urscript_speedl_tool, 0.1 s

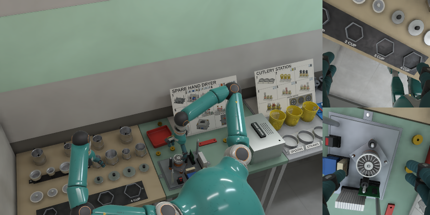R 71 1359 1145, -6 100 0, -54 -3 84, 97, tips 0 -59 146, 12 55 146, -12 55 146. L -340 1261 929, 0 100 0, 74 0 68, 126, tips 0 75 145, 12 -74 147, -12 -74 147. Base. Camera 2346, -1 68 74, 100 1 0

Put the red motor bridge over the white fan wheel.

speedl(in_tool([-0.166, 0.031, 0.020, 0.10, -0.03, 0.16]), a=5) # right
rq_move(92) # right
set_thumb([0.000, 0.021, -0.002]) # right
set_index([0.000, -0.042, -0.018]) # right
set_middle([0.000, -0.044, -0.018]) # right
speedl(in_tool([0.000, 0.000, 0.000, 0.00, 0.00, 0.00]), a=5) # left
rq_move(0) # left
set_thumb([0.000, 0.000, 0.000]) # left
set_index([0.000, 0.000, 0.000]) # left
set_middle([0.000, 0.000, 0.000]) # left
set_base([0.000, 0.000, 0.00])
